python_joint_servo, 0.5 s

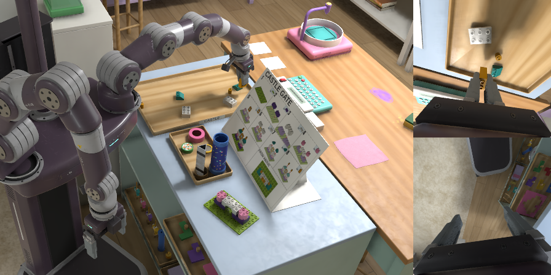R joints -12 18 31 122 0 10 11, 323 -133 148, 0 0 -100, 0 100 0, 94. L joints 84 74 10 41 3 42 -13, 135 794 85, 6 22 -97, -96 29 0, 15. Torso joints 738. Base. Camera 985 -687 1325, -41 61 -68, 79 61 7
right.servo_j([-0.201, 0.306, 0.537, 2.133, 0.002, 0.167, 0.199])
right.gripper.move(0.094)
left.servo_j([1.462, 1.286, 0.168, 0.722, 0.057, 0.736, -0.226])
left.gripper.move(0.015)
torso.move(0.738)
base.move(0.000, 0.000, 0.000)

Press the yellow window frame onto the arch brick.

right.servo_j([-0.203, 0.306, 0.536, 2.133, 0.001, 0.167, 0.202])
left.servo_j([1.417, 0.728, 0.398, 1.223, 0.136, 0.583, -0.447])
left.gripper.move(0.000)
